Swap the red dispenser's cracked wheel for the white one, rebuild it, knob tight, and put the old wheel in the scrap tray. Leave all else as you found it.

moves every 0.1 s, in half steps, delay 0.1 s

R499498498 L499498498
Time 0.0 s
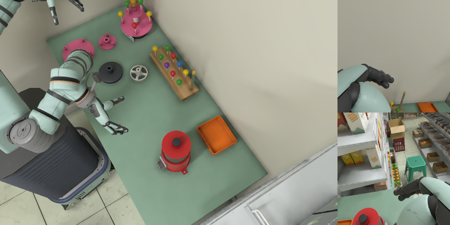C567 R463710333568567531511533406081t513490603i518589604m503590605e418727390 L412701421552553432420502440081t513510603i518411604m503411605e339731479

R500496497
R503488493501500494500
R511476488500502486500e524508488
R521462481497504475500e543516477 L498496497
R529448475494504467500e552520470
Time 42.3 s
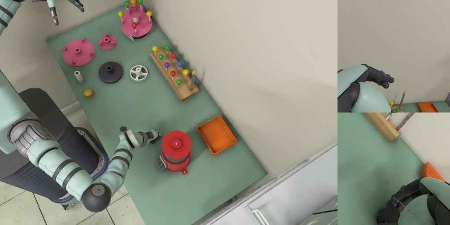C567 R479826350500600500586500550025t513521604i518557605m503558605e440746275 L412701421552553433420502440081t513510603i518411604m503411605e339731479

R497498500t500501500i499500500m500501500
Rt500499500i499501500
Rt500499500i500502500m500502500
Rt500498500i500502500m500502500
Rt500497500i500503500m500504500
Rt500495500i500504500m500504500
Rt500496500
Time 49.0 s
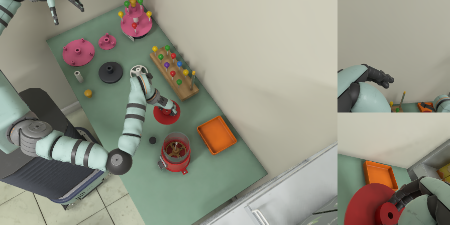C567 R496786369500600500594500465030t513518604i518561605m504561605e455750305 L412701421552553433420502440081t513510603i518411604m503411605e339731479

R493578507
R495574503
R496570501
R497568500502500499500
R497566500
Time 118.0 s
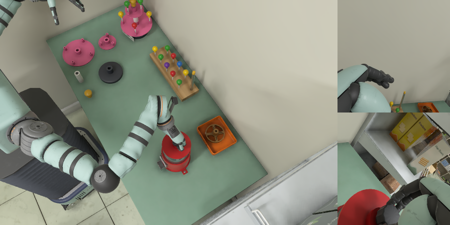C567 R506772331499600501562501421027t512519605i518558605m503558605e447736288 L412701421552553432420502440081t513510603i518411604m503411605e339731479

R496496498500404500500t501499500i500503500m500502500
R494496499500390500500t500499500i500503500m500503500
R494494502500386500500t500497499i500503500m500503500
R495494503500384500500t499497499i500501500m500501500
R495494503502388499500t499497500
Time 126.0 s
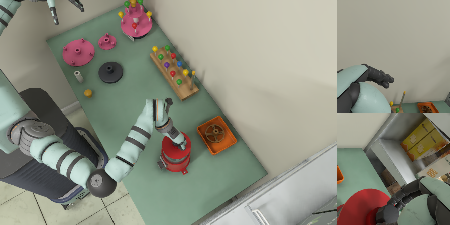C567 R506772330499600501580501441029t515519605i518560605m504561605e445736284 L412701421552553432420502440081t513510603i518411604m503411605e339730479

R496494501500384500500t500498499i500503500
R495492506500384500500t499498500i500501500m499500500
R495492506502386499500t499497500
R497492502503390498500
R500492500503392498500t498503500i500501500m500501500
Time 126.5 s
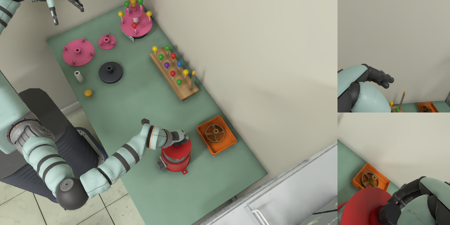C567 R505772331498600498591502540034t514516604i518563605m503563605e430716274 L412701421552553432420502440081t513510603i518411604m503411605e339731480

R499494498502392499500t499504500
R497496500503402498500
R496496501503442498500t500501500
R497496502500494500500t500511498i499492499m500496499
R496494501498552501500t502527491i499481495m501490497
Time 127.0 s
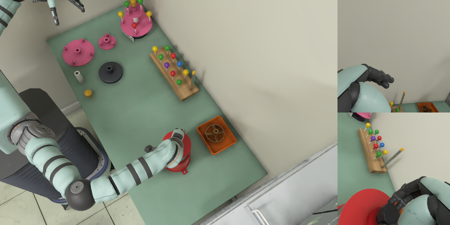C567 R505772330500600500540500592032t513519604i518564605m503563605e434723274 L413701421552553433420502440081t513510603i518411604m503411605e339731480

R496494501499592498500t505540480i499472490m501485495
R495494503499606498500t506540478i499473489m501487496e479472495
R498494504502606499500t506538479i499472489m500487496
R500496503502606499500t507534483i497475491
R500494503499610498500t509530487i494481494m500490497
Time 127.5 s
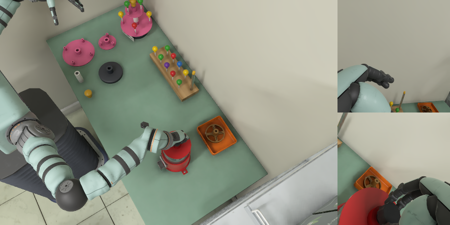C567 R505772330498600500595502530022t508524603i522557605m503559604e429717273 L412701421552553433420502440081t513510603i518411604m503411605e339731480

R502494499499614498500t509523491i496485495m501492498
R500496497500612497500t507516495i499489497m501496499
R500496497499612498500t505511497i499492498m501498500
R500494500497602500500t502508498i499495499m501500500
R501494502496558498500t499504499i500499500m500501500
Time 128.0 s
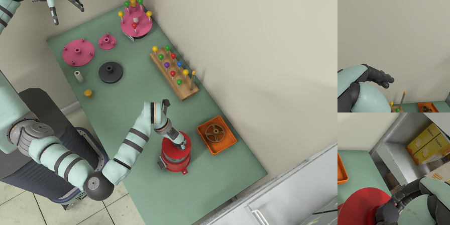C567 R505772330499600502574502432025t514521604i518559605m503557604e444735282 L412701421552553433420502440081t513510603i518411604m503411605e339730479

R500494500496508498500t499501500i500501500
R496496498498454501500t500501500i500502500m500501500e481494469
R495498496500412503500t501500500i500503500m500502500
R496496498500392500500t500499499i500503500m500503500
R496496501500386500500t499496499i500504500m500504500
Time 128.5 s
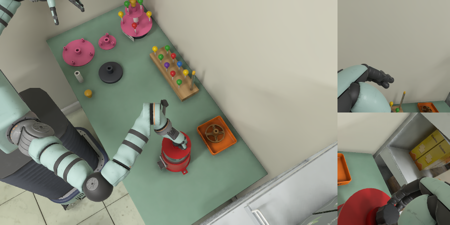C567 R506772330499600500589501455030t513518605i518561605m503560605e443734281 L412701421552553432420502440081t513510603i518411604m503411605e339730479

R494494502500384500500t499495499i500502500
R493494505500386500500t500497500i499500500m500501500
R497494502502390499500t500500501i500499500
R499494498502392499500t500502501i500498500m500499501
R500494497502394499500t500505500i500495500m500496500
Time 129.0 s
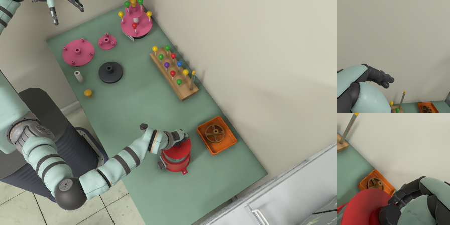C567 R505772331499600498584502554036t513515604i518563605m503563605e429716274 L412701421552553432420502440081t513510603i518411604m503411605e339731480

R499494498503402500500t500505500m500496500
R497496500503436498500t500505500i500496500m500496500
R496496501502474499500t500508499i500495499m500498500
Rt502522493i499486496m500494498
Rt503531487i499480493m500491496
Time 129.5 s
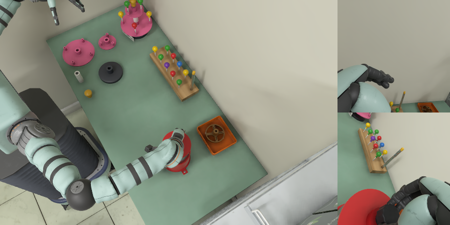C567 R505772330500600500539500592026t513520604i518559605m503559605e434723274 L413701421552553433420502440081t513510603i518411604m503411605e339731480

R496496501500506500500t502526490i500483494m500492497
R496496501500544500500t503527490i500480494m501490497
R496496501499586498500t502524492i500483495m501491498
R496496501499604498500t502519494i499486496m501493498
R497496502500604500500t502514496i499490497m500495498
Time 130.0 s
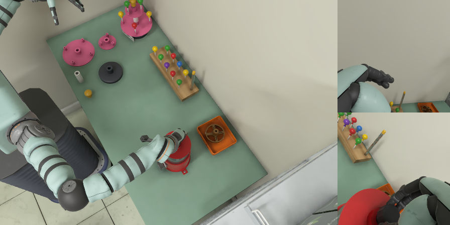C567 R505772330500600499574501567024t512522604i519558605m504558605e430718273 L412701421552553432420502440081t513510603i518411604m503411605e339731480

R498498501500606500500t503508498i499494499m500496499
R499498498499610498500t504505499i499495499m500497499
R499496498500614497500t504505499i499496499e562594518
R499496496500614497500t502507499i499493499m500496499
R499496498499612498500t501513497i499490498m500495499
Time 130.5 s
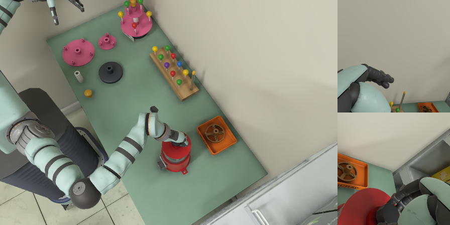C567 R505772330498600500598502482026t514521604i518559605m503559605e436726275 L412701421552553433420502440081t513510603i518411604m503411605e339730480

R497496500497608500500t501515496i499490497
R498494501496568498500t500507499i500496499m500499500
R497494500496518498500t500499500i500501500m500501500
R496496498499464498500i500503500m500502500e487498478
R496498498500418500500t501499500i500503500m500503500
